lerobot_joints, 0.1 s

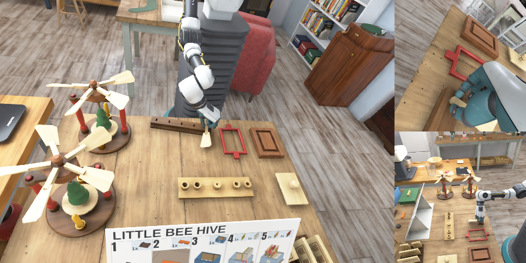R joints 38 5 60 40 -88 -74, 561 -175 44, -1 0 -100, 29 96 0, 5, tips 15 32 124, 16 60 125, 6 44 74, -10 40 66, -22 39 60. Torso joints 396. Base. Camera 1149 -486 714, -61 28 -74, 24 96 17
{"j1.pos": 38.4, "j2.pos": 5.1, "j3.pos": 60.1, "j4.pos": 39.6, "j5.pos": -87.9, "j6.pos": -73.6, "grip.pos": 5, "thumb_x.pos": 15.4, "thumb_y.pos": 32.2, "thumb_z.pos": 124.2, "index_x.pos": 15.7, "index_y.pos": 60.1, "index_z.pos": 125.5, "middle_x.pos": 5.9, "middle_y.pos": 43.8, "middle_z.pos": 74.1, "ring_x.pos": -9.8, "ring_y.pos": 40.2, "ring_z.pos": 65.9, "little_x.pos": -21.6, "little_y.pos": 39.1, "little_z.pos": 59.7, "t1.pos": 395.5, "forward.pos": 0.0, "left.pos": 0.0, "turn_left.pos": 0.0}

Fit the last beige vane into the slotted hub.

{"j1.pos": 37.3, "j2.pos": 5.0, "j3.pos": 62.0, "j4.pos": 39.3, "j5.pos": -87.4, "j6.pos": -72.8, "grip.pos": 0, "thumb_x.pos": 14.9, "thumb_y.pos": 36.2, "thumb_z.pos": 124.2, "index_x.pos": 16.2, "index_y.pos": 55.1, "index_z.pos": 125.5, "middle_x.pos": 5.8, "middle_y.pos": 43.8, "middle_z.pos": 74.2, "ring_x.pos": -9.8, "ring_y.pos": 40.1, "ring_z.pos": 66.0, "little_x.pos": -21.1, "little_y.pos": 39.1, "little_z.pos": 59.1, "t1.pos": 395.5, "forward.pos": 0.0, "left.pos": 0.0, "turn_left.pos": 0.0}
